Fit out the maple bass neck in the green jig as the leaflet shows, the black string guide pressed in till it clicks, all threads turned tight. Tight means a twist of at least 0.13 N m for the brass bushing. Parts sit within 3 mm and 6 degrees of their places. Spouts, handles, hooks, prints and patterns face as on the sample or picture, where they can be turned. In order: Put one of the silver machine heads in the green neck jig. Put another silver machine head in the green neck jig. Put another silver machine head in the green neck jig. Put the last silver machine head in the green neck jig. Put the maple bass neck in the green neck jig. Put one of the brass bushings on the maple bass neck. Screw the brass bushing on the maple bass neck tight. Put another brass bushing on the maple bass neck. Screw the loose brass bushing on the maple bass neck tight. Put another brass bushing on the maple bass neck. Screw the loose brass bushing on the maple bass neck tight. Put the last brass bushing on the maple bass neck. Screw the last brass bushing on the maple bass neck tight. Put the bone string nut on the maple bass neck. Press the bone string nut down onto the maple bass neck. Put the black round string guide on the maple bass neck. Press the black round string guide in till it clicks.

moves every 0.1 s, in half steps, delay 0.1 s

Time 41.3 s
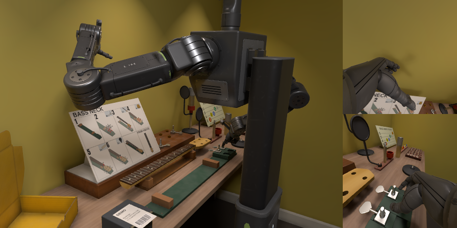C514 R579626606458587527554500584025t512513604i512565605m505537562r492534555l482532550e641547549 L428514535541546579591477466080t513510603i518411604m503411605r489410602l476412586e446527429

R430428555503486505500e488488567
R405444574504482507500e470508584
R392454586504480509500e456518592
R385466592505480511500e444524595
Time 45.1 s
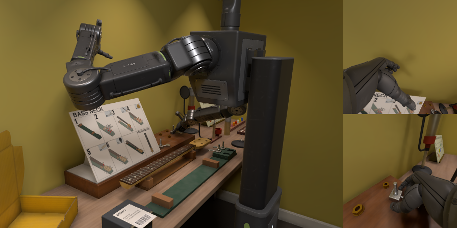C514 R508627655437577515522500598022t513515605i512563605m505537562r492534555l482532550e586566584 L428514535541546579591477466080t513510603i518411604m503411605r489410602l476412586e446527428

Rt500504500i500496500
Rt500504500i500496500
Rt500504500i500496500
Rt500501500i500499500
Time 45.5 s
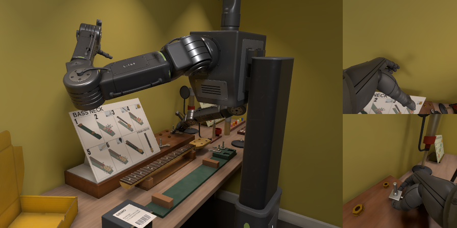C514 R508627655437577515522500598014t513521605i512559605m505537562r492534555l482532550e586566584 L428514535541546579591477466080t513510603i518411604m503411605r489410602l476412586e446527428

Rt500508498i501492498m500500499r500500499l500501499
Rt501515496i502485496m500500497r500500497l500500498
Rt502519494i503481494l501500498
Rm500500497l501500498
Rt502519494i503481494m500500497r500500498l501500498
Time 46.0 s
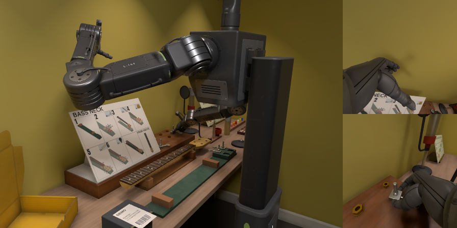C514 R508627655437577514522500598012t513522604i513557605m505537559r492534553l483533548e586566584 L428514536541546579591477466080t513510603i518411604m503411605r489410602l476412586e446527428

Rr500500498l500500498
Rm500500497r500500498l500500498
hold
Rm500500498r499500498l500500498
R502494500m500500498r499500498l500501498
R501480498
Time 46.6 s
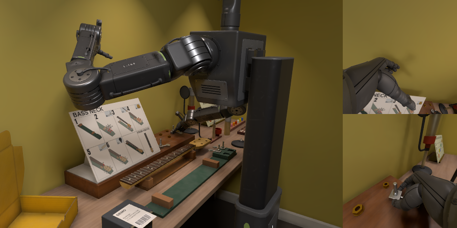C514 R508627655437577514522500598012t513523604i513557605m505537555r492534550l482533545e586566584 L428514536541546579591477466080t513510603i518411604m503411605r489410602l476412586e446527428

R503462497
R505444497500502500500m500501499r500501499l500501499e532480519
R514432492
R537440476500504500500
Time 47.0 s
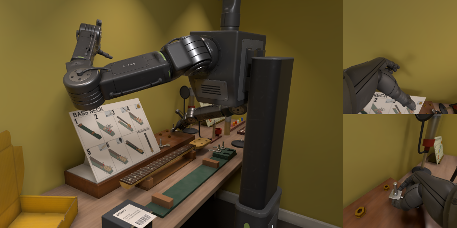C514 R508623655437577515522500597012t513523604i513557605m505537554r491534548l482534543e589565585 L428514536541546579591477466080t513510603i518411604m503411605r489410602l476412586e446527428

R564456459500508500500
R590476442498510500500r500501499l500501500
R608490429500514500500e605484460
R618500422500514500500
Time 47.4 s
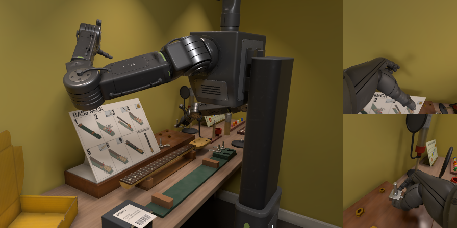C514 R516616651438577517526500597012t513523604i513557605m505538553r491535548l482535543e600562584 L428514536541546579591477466080t513510603i518411604m503411605r489410602l476412586e446527428

R624504421500516500500
R626506420500516500500e603474436
R626506420500516500500e598470431
R626506418500516500500e595468426
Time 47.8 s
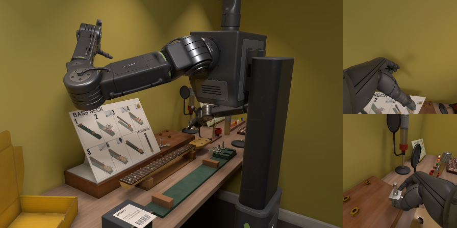C514 R534616639440577521533500594012t513523604i513557605m505538553r492536547l481535543e617559576 L428514535541546579591477466080t513510603i518411604m503411605r489410602l476412586e446527428

R626506418500516500500e588466417
R628506420500516500500e582466411
R628506420500516500500e576462402
R628506420500516500500e570462393
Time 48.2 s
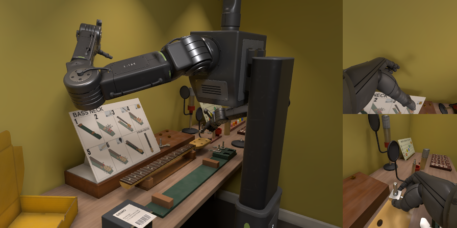C514 R552617627441577526541500591012t513523604i513557605m505538553r492536547l481535543e631554565 L428514536541546579591477466080t513510603i518411604m503411605r489410602l476412586e446527429

R626506420500516500500e556472366
R626506420502516500500e539482339
R624508421502516500500e522486327
R612514428502514500500e504490338
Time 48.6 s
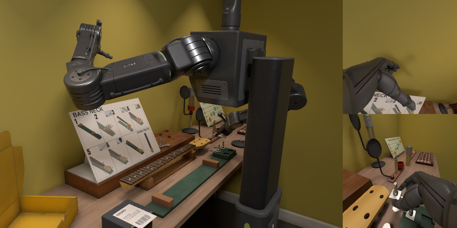C514 R569618617443577529547501588012t513523604i513557605m505538553r492536547l481535543e640549546 L428514536541546579591477466080t513510603i518411604m503411605r489410602l476412586e446527429

R594524439502512500500e487500361
R566540458e472516400
R539554475500506500500
R517558487
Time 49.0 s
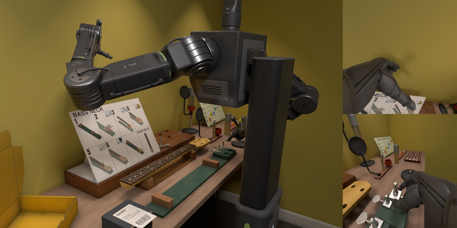C514 R587621606446577535553500585012t513523604i513557605m505538553r492536547l481535543e640548524 L428514535541546579591477466080t513510603i518411604m503411605r489410602l476412586e446527429

R507554494
R503538497
hold
hold
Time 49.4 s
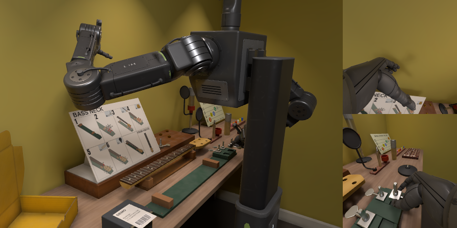C514 R589629605446577535555500584012t513523604i513557605m505538553r492536547l481535543e634554519 L428514535541546579591477466080t513510603i518411604m503411605r489410602l476412586e446527429

hold
hold
hold
R500504500t503519494
R500508500498500500500
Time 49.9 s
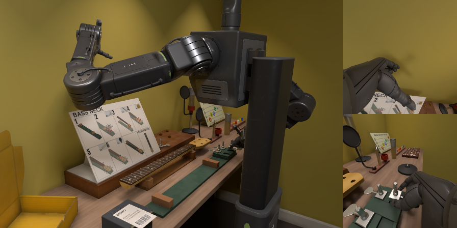C514 R589630605446577535555500584012t513523604i513557605m505538553r492536547l481535543e634555519 L428514535541546579591477466080t513510603i518411604m503411605r489410602l476412586e446527429

R500512500498502500500
R502514500496502501500
R502514500
R502514500
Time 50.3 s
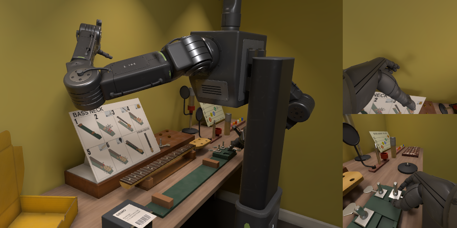C514 R589632605446577535555501583012t513522604i513557605m505538553r492536547l481535543e633555519 L428514535541546579591477466080t513510603i518411604m503411605r489410602l476412586e446527429

R500514500
R500514500
hold
hold
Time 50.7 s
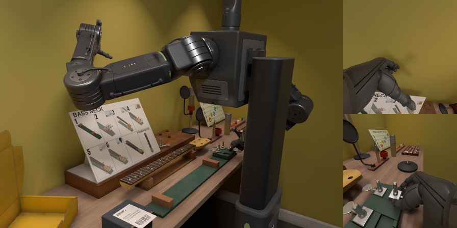C514 R589634605446577534555502583012t514522604i513557605m505538553r492536547l481535543e632557520 L428514535541546579591477466080t513510603i518411604m503411605r489410602l476412586e446527429

R502498500
hold
hold
hold
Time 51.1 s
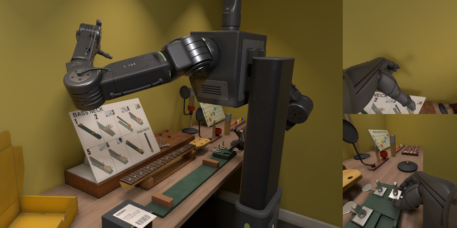C514 R589634605446577534555502583012t514522604i513557605m505538553r492536547l481535543e632557519 L428514535541546579591477466080t513510603i518411604m503411605r489410602l476412586e446527429

hold
hold
Rt501512497i501489497
Rt500502500i500498500
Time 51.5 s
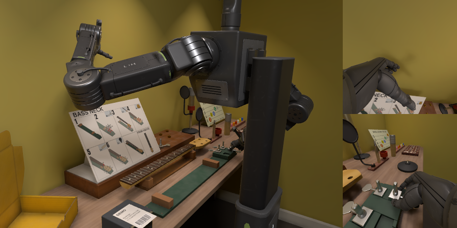C514 R589634605446577534555502583012t514522604i513557605m505538553r492536547l481535543e632557520 L428514535541546579591477466080t513510603i518411604m503411605r489410602l476412586e446527429

Rt500499500i500501500
Rt500499500i500501500
Rt500498500i500502500
Rt500498500i500502500
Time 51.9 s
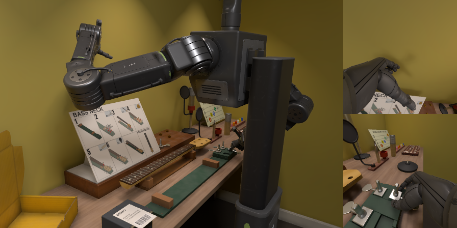C514 R589634605446577534555502583015t513520605i513559605m505538553r492536547l481535543e632557520 L428514535541546579591477466080t513510603i518411604m503411605r489410602l476412586e446527429

Rt501497500i501504500
hold
Rt500497500i500501500m500499503r500500501l500499502
Rm500499506r500499503
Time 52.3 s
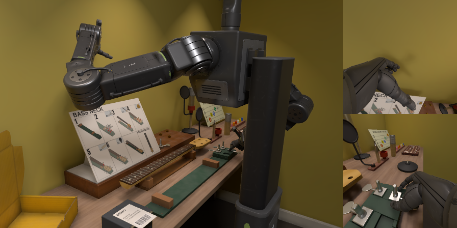C514 R589634605446577534555502583020t514518605i514563605m505538553r492536547l481535543e632557520 L428514535541546579591477466080t513510603i518411604m503411605r489410602l476412586e446527429

Rt499498500i499500500m500499506r500497504l501498505
R502498500m500500505r500499505l500499502
R502496500m500500504l501498503
Rr500501503l501499502
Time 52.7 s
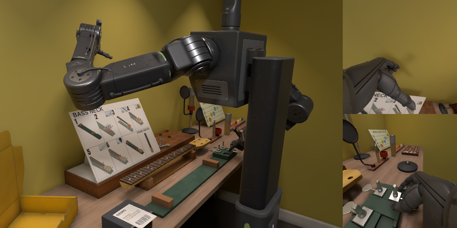C514 R589634605446577534555502583021t513516605i513563605m505537560r492534552l482533547e632557520 L428514535541546579591477466080t513510603i518411604m503411605r489410602l476412586e446527429

Rr500500502
R500498498r500500502l500500501
Rl500500501
Rr500500501
hold
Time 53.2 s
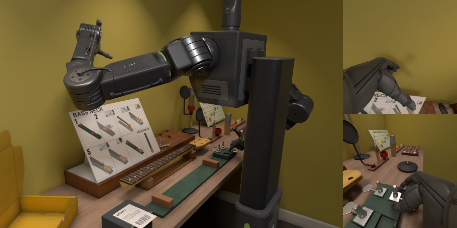C514 R589633605446577534555502583022t513515605i513563605m505537562r492534555l482532549e632556520 L428514535541546579591477466080t513510603i518411604m503411605r489410602l476412586e446527429

R502492500
R502474500
R498452500502498500500
R488428501504494499500
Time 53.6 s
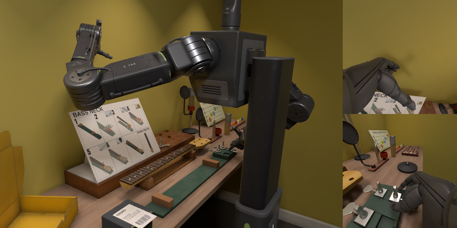C514 R589632605446577534556502583022t513515605i513563605m505537562r492534555l482532550e633556520 L428514535541546579591477466080t513510603i518411604m503411605r489410602l476412586e446527429

R467416498504484499500t500498500i500502500e546450525
R435420496502472500500e545456546
R406434495502460500500e539466571
R387452494500452500500e527480588
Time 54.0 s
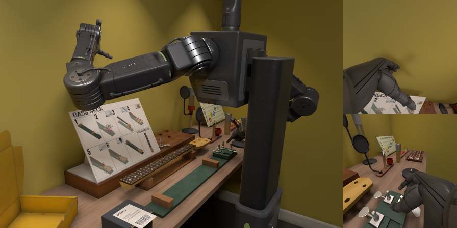C514 R583620604444577531548500588024t513514605i513565605m505537562r492534555l482532550e639549522 L428514535541546579591477466080t513510603i518411604m503411605r489410602l476412586e446527429

R376462493500448502500e516488603
R372470494500446502500e505494614
R372474492500444502500e495498625
R372480494500444502500e484500632
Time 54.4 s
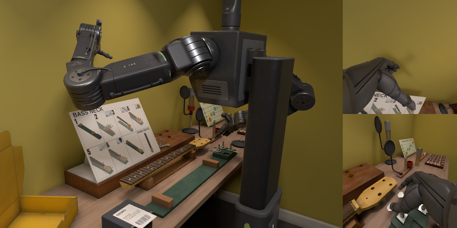C514 R564614603438577515524500597024t513514605i513565605m505537562r492534555l482532550e642547537 L428514535541546579591477466080t513510603i518411604m503411605r489410602l476412586e446527429

R372484494500444500500
R370488494500444500500
R370490494500444500500
R370494494500444500500
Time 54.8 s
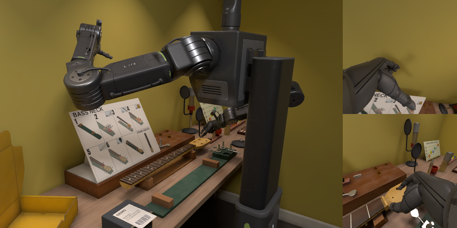C514 R543612602436577497495500600024t513514605i513565605m505537562r492534555l482532550e639548556 L428514535541546579591477466080t513510603i518411604m503411605r489410602l476412586e446527429

R370496494500444500500
R370498494500446500500
R371498496500446500500
R373500496500446500500
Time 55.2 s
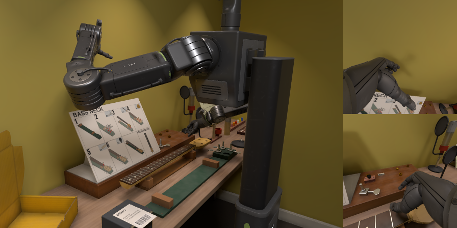C514 R526612600439577481470500595024t513514605i513565605m505537562r492534555l482532550e628549576 L428514536541546579591477466080t513510603i518411604m503411605r489410602l476412586e446527429

R382502497500450500500
R401500499500458502500
R426500501500468502500
R457498501
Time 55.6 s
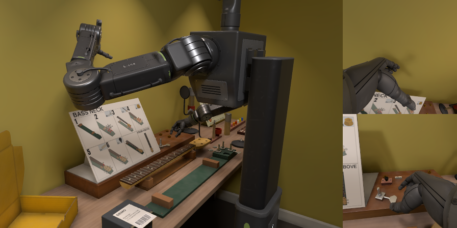C514 R506613599447577464444500583024t513514605i513565605m505537562r492534555l482532550e612549590 L428514536541546579591477466080t513510603i518411604m503411605r489410602l476412586e446527429

hold
R494498500500496500500
hold
hold
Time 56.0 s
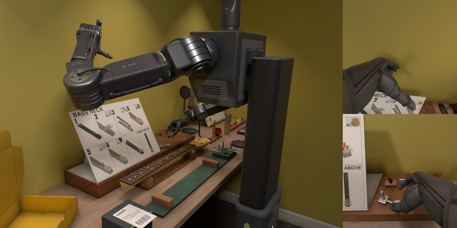C514 R502613599449576461439500579024t513514605i513565605m505537562r492534555l482532550e607548594 L428514535541546579591477466080t513510603i518411604m503411605r489410602l476412586e446527428

hold
R490510494
R482524488500502500500
R470540481e465540484
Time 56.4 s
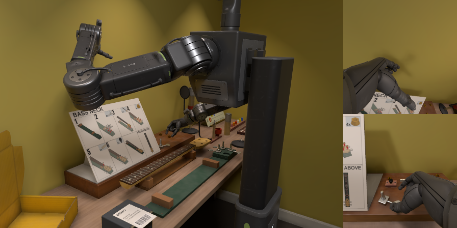C514 R501613599449576461439500579024t513514605i513565605m505537562r492534555l482532550e606548594 L428514536541546579591477466080t513510603i518411604m503411605r489410602l476412586e446527429

R463548476
R463548476500502500500
R468542479
R475534482
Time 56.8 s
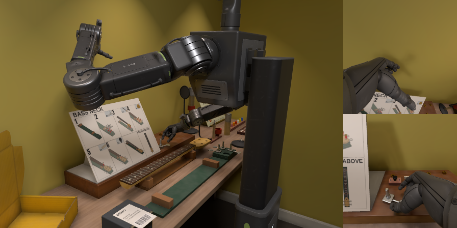C514 R496620596449576461440500580024t513514605i513565605m505537562r492534555l482532550e601555592 L428514535541546579591477466080t513510603i518411604m503411605r489410602l476412586e446527429

R479528483
R483526484
R486524485
R489516490
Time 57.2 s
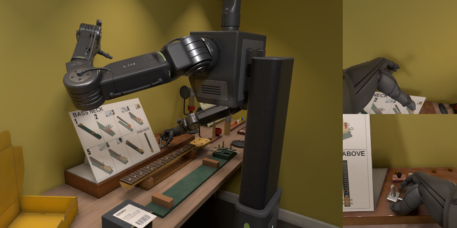C514 R492625593448576461440500580024t513514605i513565605m505537562r492534555l482532550e597560588 L428514535541546579591477466080t513510603i518411604m503411605r489410602l476412586e446527429

hold
hold
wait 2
Rt500506500i500495500
hold
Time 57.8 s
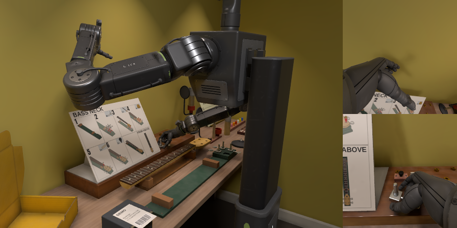C514 R491627592448576461440500580024t513514605i513565605m505537562r492534555l482532550e595562587 L428514535541546579591477466080t513510603i518411604m503411605r489410602l476412586e446527429

Rt500506500i500495500
Rt500505500i500495500
Rt500505500i500495500
Rt500502500i500497500
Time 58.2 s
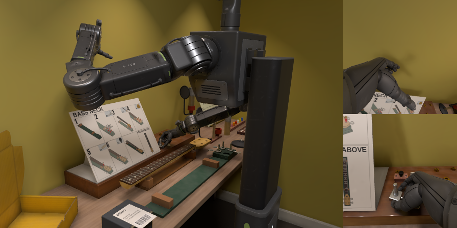C514 R491627592448576461440500580015t513520605i513559605m505537562r492534555l482532550e595562587 L428514535541546579591477466080t513510603i518411604m503411605r489410602l476412586e446527429

Rt500507498i501493498l500501500
Rt501514496i502486496m500500497r500500497l500501498
Rt502520494i503481494l501500498
Rl501500498
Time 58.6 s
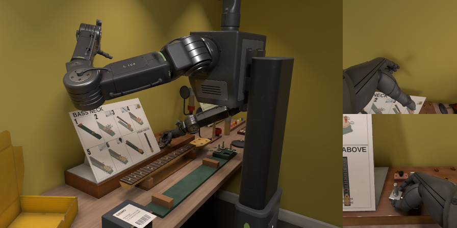C514 R491627592448576461440500580013t513522605i513558605m505537561r492534555l482533549e595562587 L428514535541546579591477466080t513510603i518411604m503411605r489410602l476412586e446527429

Rt502520494i503481494m500500497r500500498l501500498
Rr500500498
Rm500500497r500500498l500500498
hold
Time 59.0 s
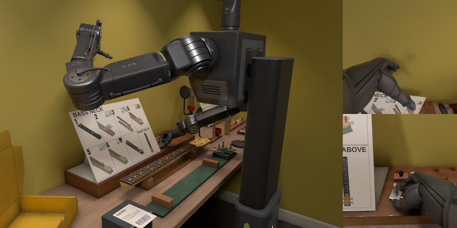C514 R491627592448576461440500580012t513522605i514557605m506537557r492534552l483533546e595562587 L428514535541546579591477466080t513510603i518411604m503411605r489410602l476412586e446527429

Rm500500497r500500498l500500498
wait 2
R504480499m500501498r500501498l500501499
R506462499500502500500
R516440500502506500500
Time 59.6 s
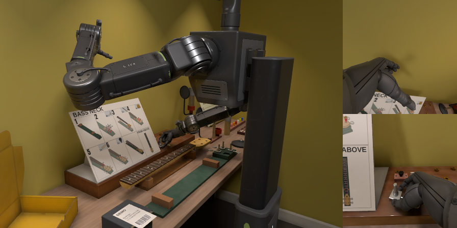C514 R491626592448576461440500580012t513522605i514557605m506537554r492534549l482533544e596561587 L428514535541546579591477466080t513510603i518411604m503411605r489410602l476412586e446527429

R535434499502514500500
R567444497500524500500
R598462495500536500500e598490454
R623480495500546500500t503519494r499501499l500501499e610496428
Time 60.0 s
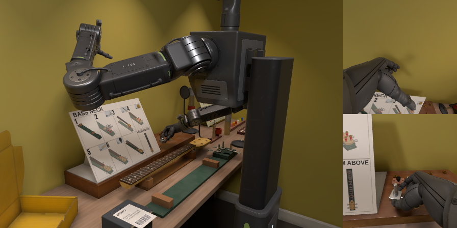C514 R495618593447577465445500583012t513522605i514557605m506538552r492535548l482534543e602558587 L428514536541546579591477466080t513510603i518411604m503411605r489410602l476412586e446527428

R635492496500552502500e613498409
R642502497500556502500e609496393
R644506496500556502500
R645508496500558500500
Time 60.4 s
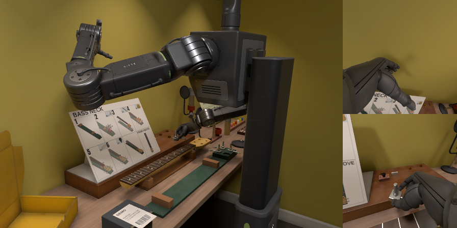C514 R514615592439577478467500594012t514522605i514557605m506538552r491536547l482535542e619558576 L428514535541546579591477466080t513510603i518411604m503411605r489410602l476412586e446527428

R645508496502558500500
R645508496501558498500e573480366
R647508495501556498500e563474366
R645508496502556500500e550470367
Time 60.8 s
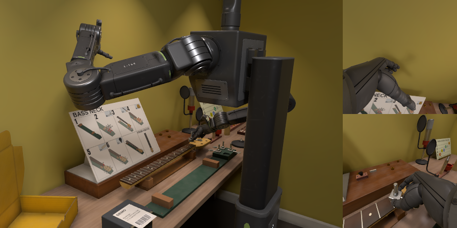C514 R532616592436576494492500600012t514522605i514557605m506538552r491536547l482535542e633555556 L428514535541546579591477466080t513510603i518411604m503411605r489410602l476412586e446527429

R645510496500556500500
R644510496500558500500
R643510494500556498500e516470376
R637516494501554498500e506476387
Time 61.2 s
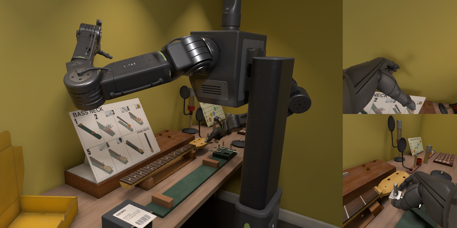C514 R556617593437576515524500597012t514522605i514557605m506538552r491536547l482535542e640551537 L428514535541546579591477466080t513510603i518411604m503411605r489410602l476412586e446527429

R624526493501550498500e491486393
R597542493500540500500e478504413
R571554494500528500500e467520434
R540560496500516500500e467530459
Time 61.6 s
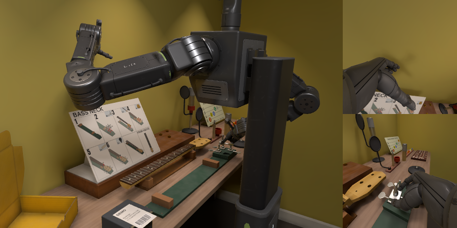C514 R574620593443577530546500589012t514522605i514557605m506538552r491536547l482535542e640548521 L428514535541546579591477466080t513510603i518411604m503411605r489410602l476412586e446527429

R522558496e470532479
R510542498e477524491
hold
hold
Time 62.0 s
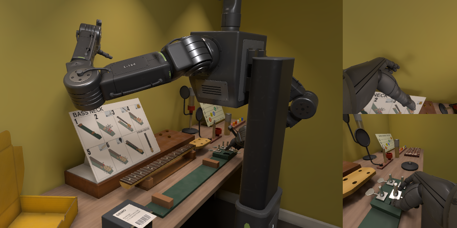C514 R580628592446577535554500584012t514522605i514557605m506538552r491536547l482535542e635552516 L428514535541546579591477466080t513510603i518411604m503411605r489410602l476412586e446527429

Rt503519494r500501500
hold
R502500500
hold
